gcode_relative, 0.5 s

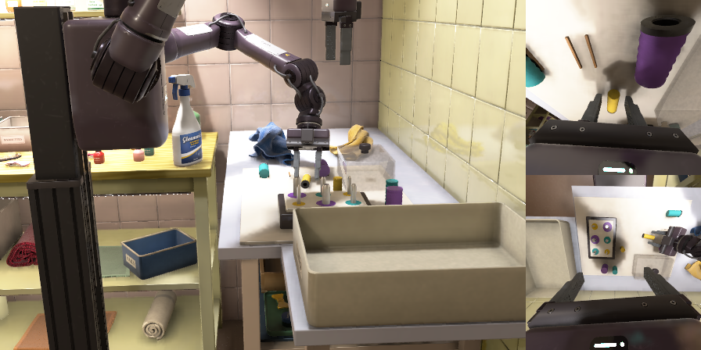R 509 -108 349, 0 0 -100, 0 100 0, 110. L 485 89 30, -14 -48 -87, 96 -29 0, 42. Base. Camera 185 -1326 457, 12 95 -28, 99 -13 -2

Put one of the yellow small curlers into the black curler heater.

T2 G91 G1 X-0.3 Y0.2 Z-3.3 A0.0 B0.0 C0.0 S13.5
